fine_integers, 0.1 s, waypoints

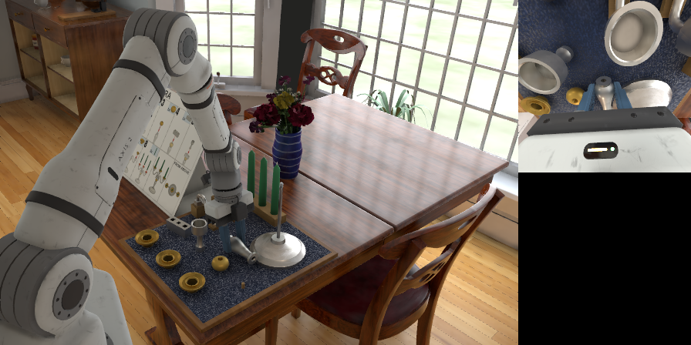R 469 329 40, 6 -16 -98, 95 32 0, 34. Base. Camera 109 -573 787, 37 79 -49, 91 -41 3
46880,32947,4003,17428,24361,-1505,3353,0,0,0

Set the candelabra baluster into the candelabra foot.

43320,32023,10662,19015,26258,1249,0,-46,0,1
